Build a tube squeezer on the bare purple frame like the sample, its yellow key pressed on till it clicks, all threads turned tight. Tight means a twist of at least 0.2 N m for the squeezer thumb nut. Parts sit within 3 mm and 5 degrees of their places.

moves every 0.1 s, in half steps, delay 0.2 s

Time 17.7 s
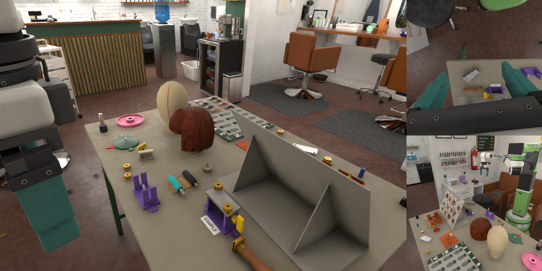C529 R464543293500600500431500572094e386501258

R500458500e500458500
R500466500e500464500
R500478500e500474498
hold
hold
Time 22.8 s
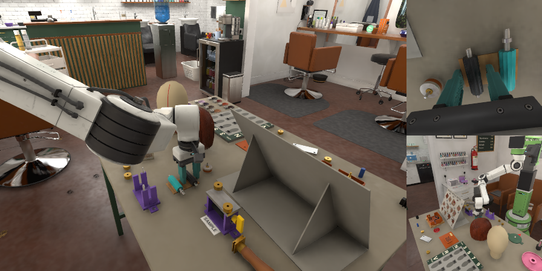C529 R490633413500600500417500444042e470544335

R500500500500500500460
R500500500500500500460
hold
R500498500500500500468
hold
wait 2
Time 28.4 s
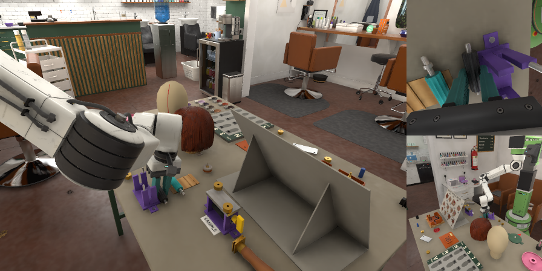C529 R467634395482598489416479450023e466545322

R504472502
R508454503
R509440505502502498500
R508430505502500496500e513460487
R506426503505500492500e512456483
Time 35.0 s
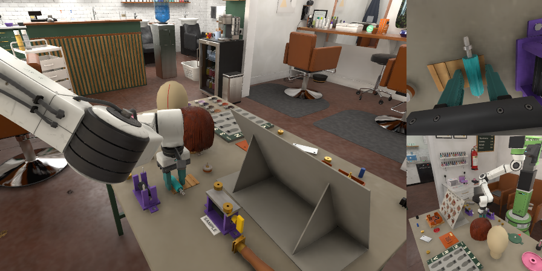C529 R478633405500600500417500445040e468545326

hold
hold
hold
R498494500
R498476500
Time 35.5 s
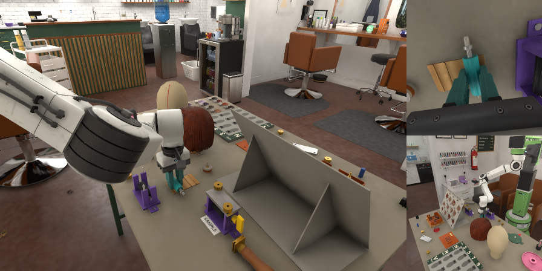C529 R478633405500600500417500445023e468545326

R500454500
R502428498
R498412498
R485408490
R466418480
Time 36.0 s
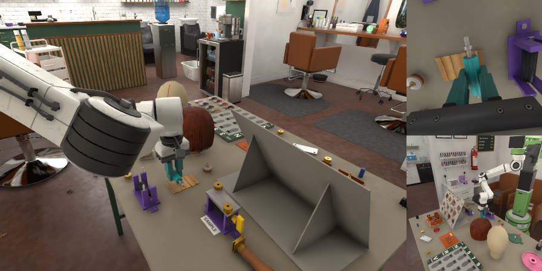C529 R478624405500600500417500445023e469540323

R439446465
R419478453e481494452
R415506452e475510453
R428524458e474520463
R456534475
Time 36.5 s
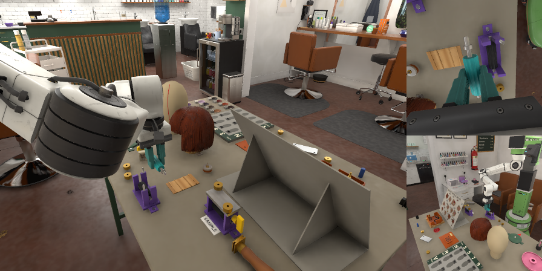C529 R464607397501600500417501445023e468533314

R483534490500498500500
R498522498
R500508500
hold
hold
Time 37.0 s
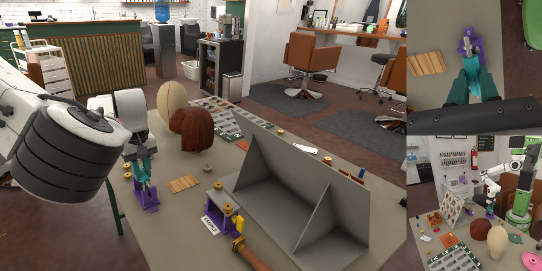C529 R456614392500600500417500444023e464538309

R500514500
R500530500
R500534500
R500528500
R500524500
R500522500
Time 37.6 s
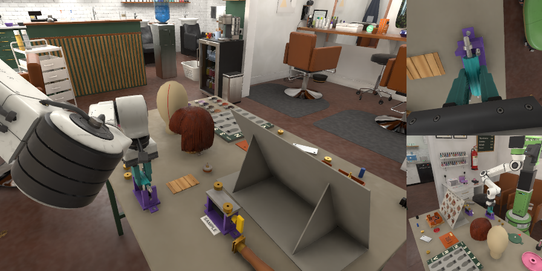C529 R456620392500600500417500444023e463540309

hold
R500502500
hold
hold
hold
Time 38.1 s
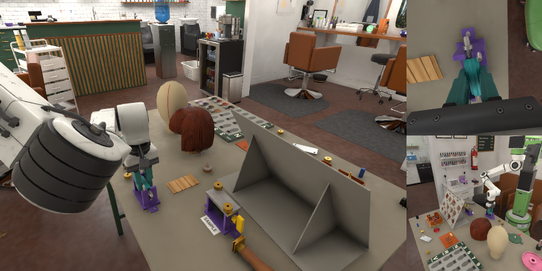C529 R456624393500600500417501444023e462543310

hold
R498502500500500502537
hold
R500502500
hold
hold
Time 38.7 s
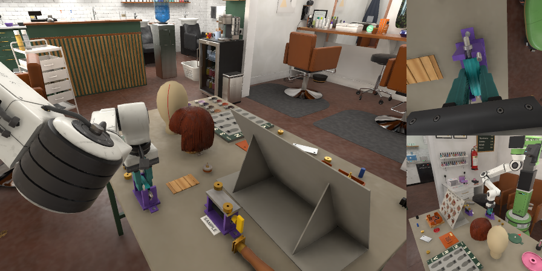C529 R456624393500600500417500444023e462543310

hold
hold
hold
hold
hold
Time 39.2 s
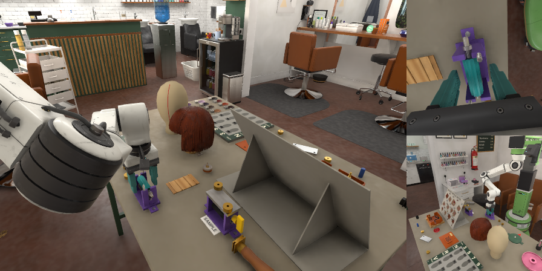C529 R456624393500600500417500444055e462543310

R500492500
R500474500
R500452502500498500500
R499430508500496500500
R499420524500492500500
R502430555500482500500
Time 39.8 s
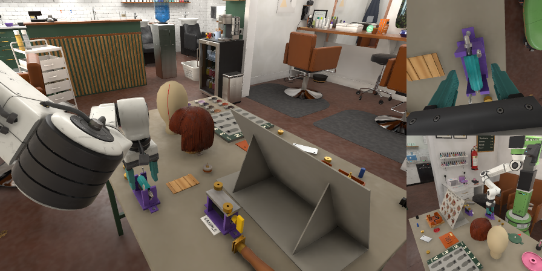C529 R457619393500600500417500444060e463540309

R503446583500472500500
R503454599500466500500
R503458601500464500500
R503458603500464500500
R501460601500464500500
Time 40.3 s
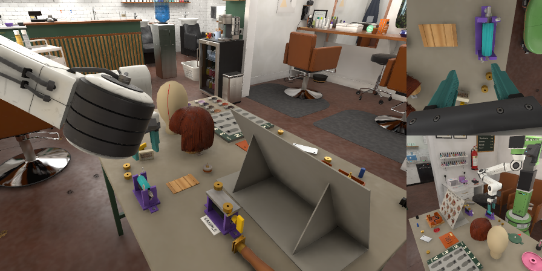C529 R457602409500600500430500429060e473531325

R503458601500466500500
R503458601500466500500e511462600
R503458601500464500500
R503460601502464500500
R503460601502466500500
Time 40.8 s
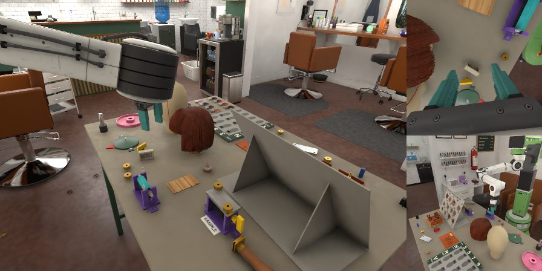C529 R458591436500600499457499410060e479523353

R503460599500466498500
R504462591500468498500
R501470579502474500500
R502484555502482500500
R500496532500488500500e488492533
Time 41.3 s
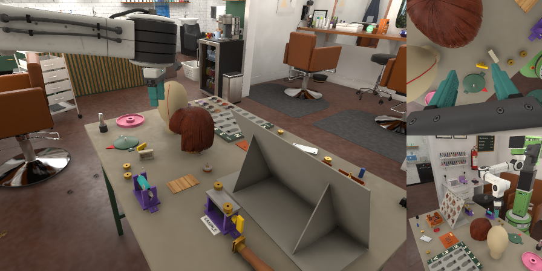C529 R458580463500600499488499401060e476515379

R500500514e494494515
Re500494502
hold
hold
hold
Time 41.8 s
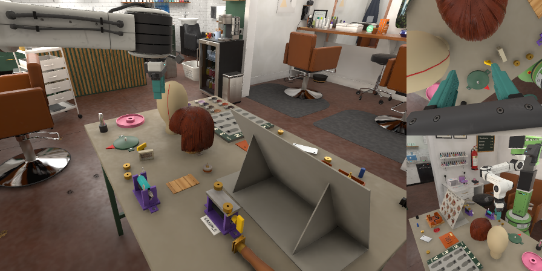C529 R458578471500600499498499400060e473513387

hold
B501500499
B503501498
B506501496
B509502495
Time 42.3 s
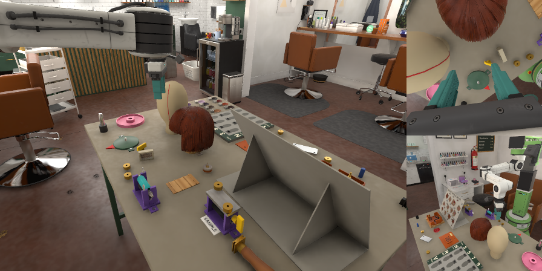C529 R459578471500600500497500400060e473513386

B512502493
B515503491
B518503489
B520504488
B522505487
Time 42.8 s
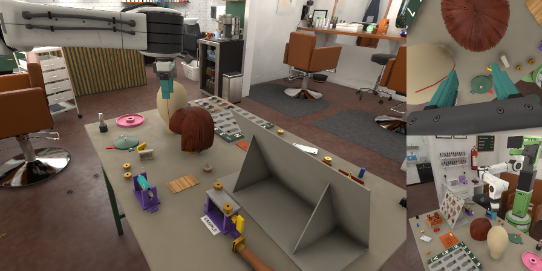C529 R468578473500600500495500400060e479513388

B525505485
B527505483
B529505482
R500498500 B531505482
B532506481
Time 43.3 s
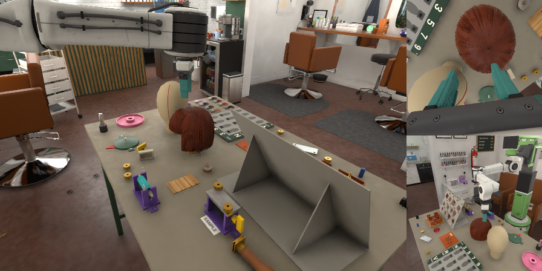C529 R486579475500600500489500401060e491513390

B534506479
B535506478
B536507478
B537507478
B538507477
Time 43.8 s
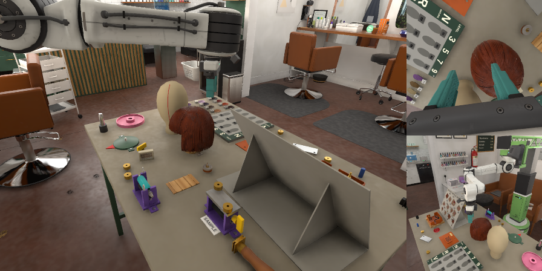C529 R509578477500600500482500402060e510513392

B539507477
B539507477
B538507477
B537507477
B537506477
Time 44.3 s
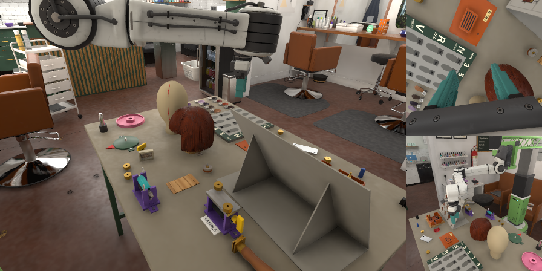C529 R540578478500600500472500404060e531513392

B537506478
B536507478
B535507479
B533506480
B531505481
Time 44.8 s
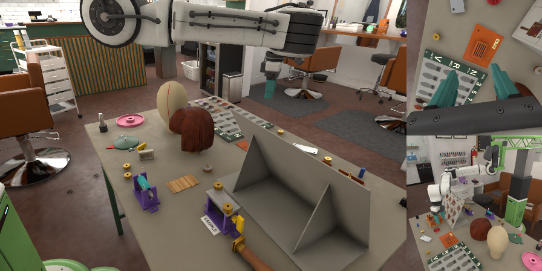C529 R568578475500600500464500407060e551513391

B530505482
B528505483
B526505484
B523505486
B521504488
